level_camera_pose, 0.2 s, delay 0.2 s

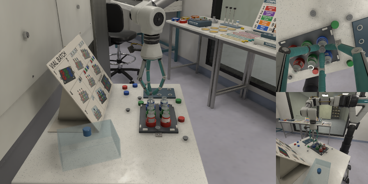R 46 443 890, 0 100 0, 76 0 65, 15, tips 0 -14 199, 13 7 199, -11 6 200. Base. Camera 536, -1 45 90, 100 1 0
R512611472500600500576500565015t500500500i500500500m500500500 B500500500

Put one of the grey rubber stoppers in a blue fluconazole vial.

R512614472500600500576500565000t500504499i494497498m505496498
